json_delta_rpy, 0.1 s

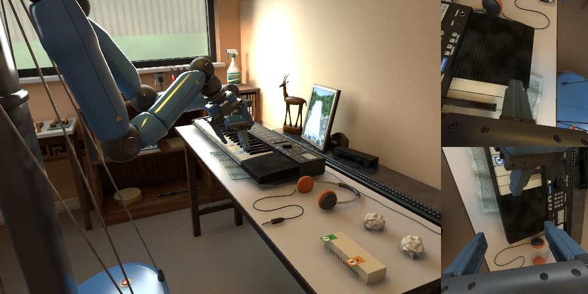R 517 -44 181, 46 -1 -89, 89 0 46, 94. L 580 19 93, 0 -63 -78, -100 0 0, 0. Base. Camera 160 -921 462, 30 89 -33, 94 -34 -5

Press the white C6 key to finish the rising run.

{"left": {"position": {"x": -2.6, "y": 13.6, "z": 12.6}, "grip": 0.43}}
